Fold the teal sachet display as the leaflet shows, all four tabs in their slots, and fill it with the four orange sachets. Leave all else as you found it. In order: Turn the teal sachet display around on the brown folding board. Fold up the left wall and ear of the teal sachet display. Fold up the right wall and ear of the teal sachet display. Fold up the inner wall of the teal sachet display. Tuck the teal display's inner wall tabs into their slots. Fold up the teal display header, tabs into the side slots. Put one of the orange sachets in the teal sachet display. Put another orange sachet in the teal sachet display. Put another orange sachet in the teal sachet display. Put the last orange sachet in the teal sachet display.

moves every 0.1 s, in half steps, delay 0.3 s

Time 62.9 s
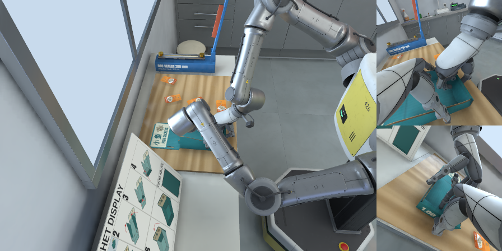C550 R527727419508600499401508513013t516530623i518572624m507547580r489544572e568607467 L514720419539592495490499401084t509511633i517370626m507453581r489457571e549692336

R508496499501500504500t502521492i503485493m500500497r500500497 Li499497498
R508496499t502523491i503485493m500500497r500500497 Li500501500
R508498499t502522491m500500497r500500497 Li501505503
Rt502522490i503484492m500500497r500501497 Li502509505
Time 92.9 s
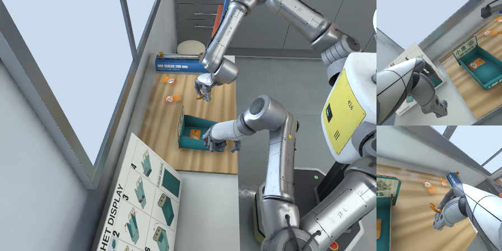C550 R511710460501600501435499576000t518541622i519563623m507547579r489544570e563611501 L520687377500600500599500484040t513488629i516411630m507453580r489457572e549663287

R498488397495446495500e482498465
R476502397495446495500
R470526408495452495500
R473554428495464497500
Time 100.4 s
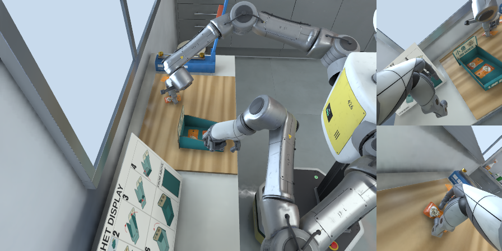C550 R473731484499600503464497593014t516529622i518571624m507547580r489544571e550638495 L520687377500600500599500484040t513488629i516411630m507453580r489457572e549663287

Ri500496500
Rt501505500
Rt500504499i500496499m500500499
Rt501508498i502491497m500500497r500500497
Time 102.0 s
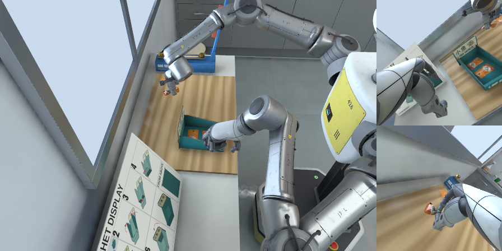C550 R474718483499600503463497593000t518540622i520559623m507548572r489545564e552629496 L520687377500600500599500484040t513488629i516411630m507453580r489457572e549663287

Ri500499500m500500503
Rr500500502
R504496501m499500502
R504496501
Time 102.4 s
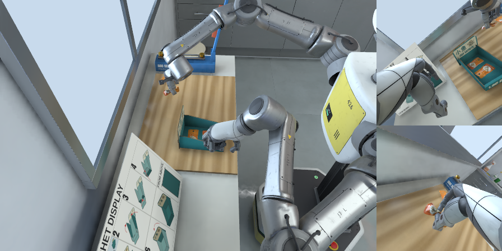C550 R474718483499600503463497593000t518539623i519560623m507547576r489544568e552629496 L520687377500600500599500484040t513488629i516411630m507453580r489457572e549663287

Rr500500501
Rm500500501
hold
R507496495500498500500
R534478464502482502500
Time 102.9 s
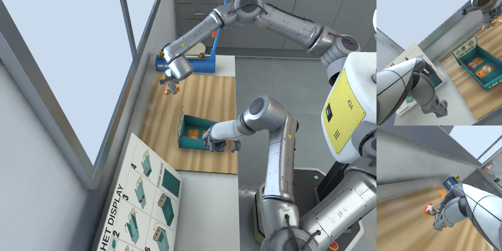C550 R474717483499600503463497593000t518539623i519560624m507547578r489544570e553629496 L520687377500600500599500484040t513488629i516411630m507453580r489457572e549663287

R563456430503464504500
R580442411503452506500
R584442408503450504500
R584444410502452502500m500500501
R580446409502452502500e531440493
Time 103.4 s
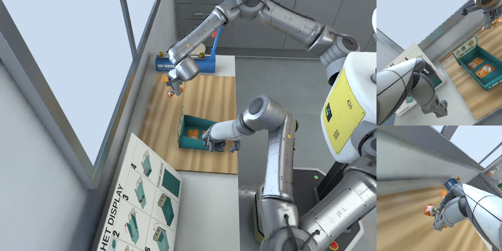C550 R480714476498600504452496588000t518539623i519560624m507547578r489544570e556622498 L520687377500600500599500484040t513488629i516411630m507453580r489457572e549663287

R577450405503450504500
R570458399505448503500
R542484391505448503500
R510516385502448502500
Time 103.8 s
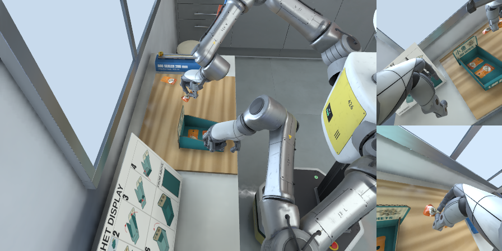C550 R494704460493600504428492569000t518539623i519560624m507546578r489544570e563608499 L520687377500600500599500484040t513488629i516411630m507453580r489457572e549663287

R485552391502450502500
R478576406500456502500e447550442
R482598440500474502500
R489606473498490502500
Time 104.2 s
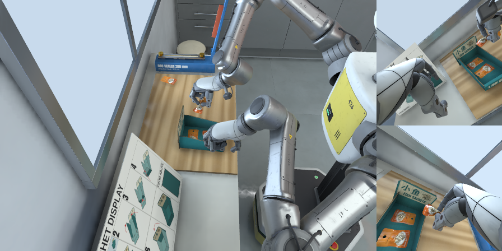C550 R505699436488599504407487535000t518539623i519560624m507546579r489544570e563603492 L520687377500600500599500484040t513488629i516411630m507453580r489457572e549663287

R495592495
R496562503
R500530502
R502510502
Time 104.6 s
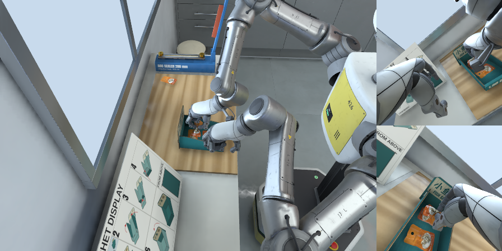C550 R501717422487599503402487515000t518539623i519560624m507546579r489544570e553615481 L520687377500600500599500484040t513488629i516411630m507453580r489457572e549663287

hold
hold
hold
hold
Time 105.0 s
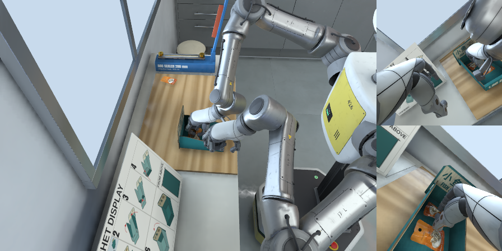C550 R501726422486599502402486515000t518539623i519560624m507546579r489544570e550621480 L520687377500600500599500484040t513488629i516411630m507453580r489457572e549663287

R500498502
hold
R500498502
hold
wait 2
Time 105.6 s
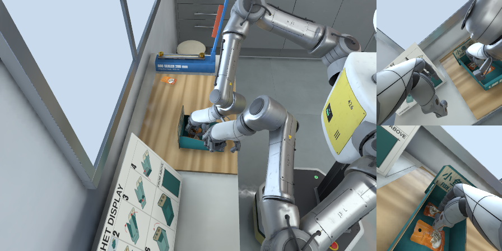C550 R500726422486599502402486515000t518539623i519560624m507546579r489544570e550621480 L520687377500600500599500484040t513488629i516411630m507453580r489457572e549663287

hold
hold
Rt500499500i500500501r500500501
Rt498491504i499510504
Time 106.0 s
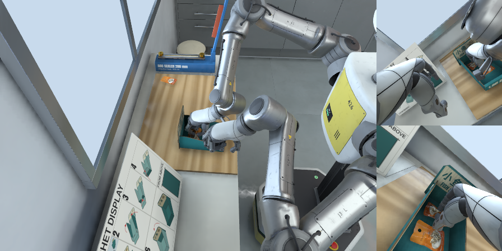C550 R500726422486599502402486515000t518539623i519560624m507546579r489544570e550621480 L520687377500600500599500484040t513488629i516411630m507453580r489457572e549663287

R504498501t496480506i497522506m500501501r500500501
Rt495475506i497526505r500500501
Rt496478503i498519503m500500501
Rt498490501
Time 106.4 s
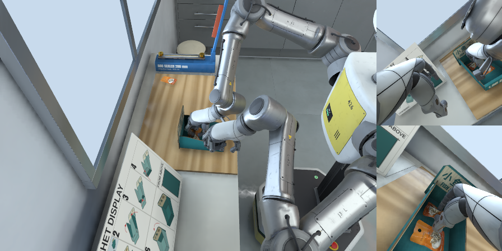C550 R500726422486599502402486515007t517534625i518567627m507547579r489544571e550621480 L520687377500600500599500484040t513488629i516411630m507453580r489457572e549663287

Rt499496500
Rt500499499
Rt500500498
R504500501
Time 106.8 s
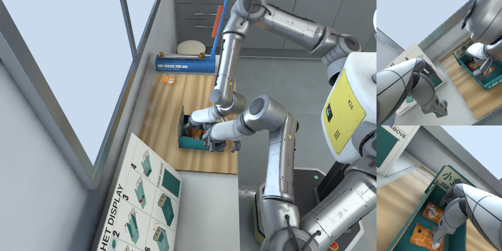C550 R500726422486599502402486515042t512511630i516590631m507547580r489544571e550621480 L520687377500600500599500484040t513488629i516411630m507453580r489457572e549663287

R506498501t500501500
R508496501
R508492501
R510488500
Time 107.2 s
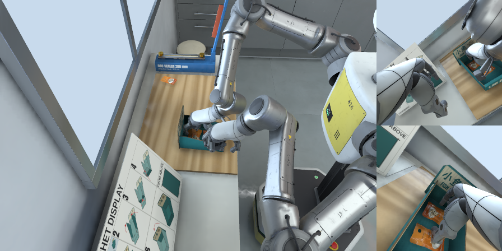C550 R501726422486599502402486515042t513511628i516590631m507547580r489544571e550621480 L520687377500600500599500484040t513488629i516411630m507453580r489457572e549663287

R512472498500506500500
R520440497498522498500
R524418508498538498500
R525418538498546498500
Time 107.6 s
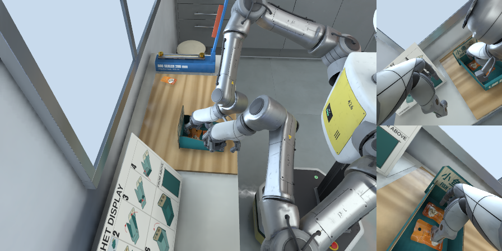C550 R502724422486599502402486515041t513511629i516590631m507547580r489544571e550620480 L520687377500600500599500484040t513488629i516411630m507453580r489457572e549663287

R521440572497548496500e527464530
R510472604497546496500e527482550
R497496622497546496500
R477510626497544496500
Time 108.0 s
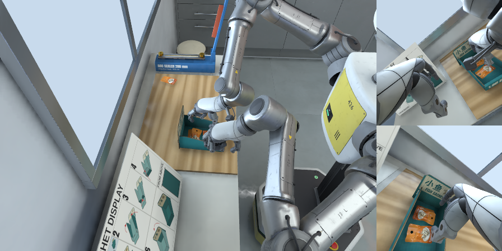C550 R506710427488599504409487540041t513511629i516590631m507547580r489544571e554612481 L520687376500600500599500484040t513488629i516411630m507453580r489457572e549663287

R460512623498544498500
R450516618500544498500
R445514615500544498500
R443514613500542498500
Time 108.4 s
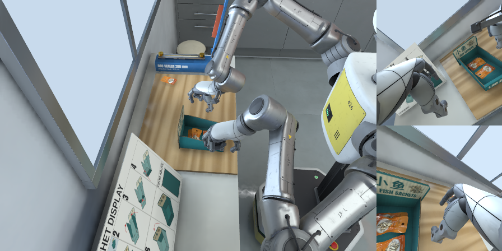C550 R504709451491600504426491567041t513511629i516590631m507547580r489544571e559610493 L520687377500600500599500484040t513488629i516411630m507453580r489457572e549663287

R442514612498542498500
R441514614498542500500e488540512
R441514614498542500500
R442514612500542500500
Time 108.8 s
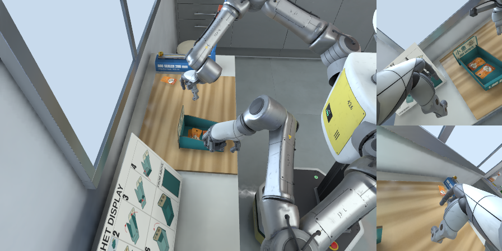C550 R492712474495600505450493586041t513511629i516590631m507547580r489544571e560617501 L520687377500600500599500484040t513488629i516411630m507453580r489457572e549663287

R442514612500542500500
R440514612498542500500
R445524605498544500500
R457552581498544500500
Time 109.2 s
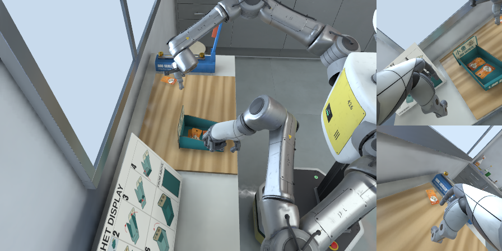C550 R479716497498600505478495597041t513511629i516590631m507547580r489544571e557626504 L520687377500600500599500484040t513488629i516411630m507453580r489457572e549663287

R472564551500538500500
R490544522502522502500
hold
hold
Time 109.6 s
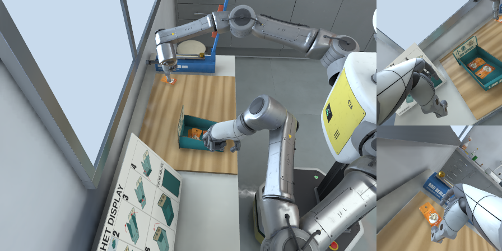C550 R469723516501600502509498600041t513511629i516590631m507547580r489544571e550643499 L520687377500600500599500484040t513488629i516411630m507453580r489457572e549663287

hold
hold
hold
R501500496
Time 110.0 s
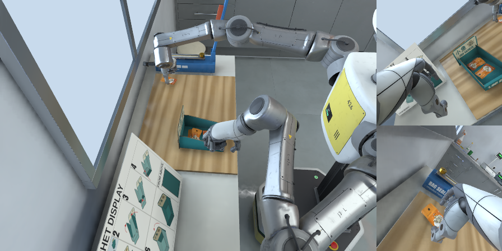C550 R468727518501600503515497599041t513511629i516590631m507547580r489544571e548651495 L520687377500600500599500484040t513488629i516411630m507453580r489457572e549663287

R503498495
hold
hold
hold
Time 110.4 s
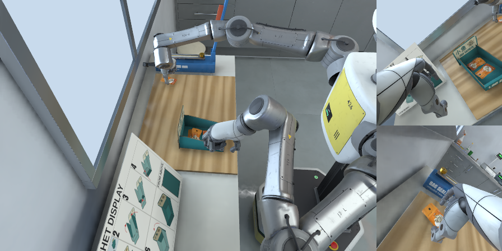C550 R468727518501600503515497599041t513511629i516590631m507547580r489544571e548651494 L520687377500600500599500484040t513488629i516411630m507453580r489457572e549663287

R502516498t501503498i501498498
R502530498t502507494i501494494
R502528498t502509494i500492493
R502516502500500500500t502510496i500491495
Rt502509498i501490498
